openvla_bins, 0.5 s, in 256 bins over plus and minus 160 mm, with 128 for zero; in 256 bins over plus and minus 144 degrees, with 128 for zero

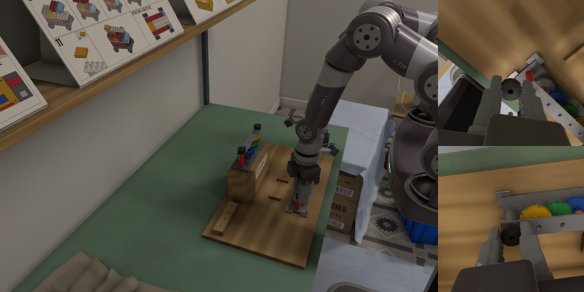R 305 55 1187, 1 84 54, -33 51 -79, 23. L 236 140 1026, 0 84 54, -20 -53 83, 23. Base. Camera 789, -1 -84 -54

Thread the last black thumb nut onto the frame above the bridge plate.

128 128 128 128 128 128 0 130 109 142 128 116 120 1 128 128 128
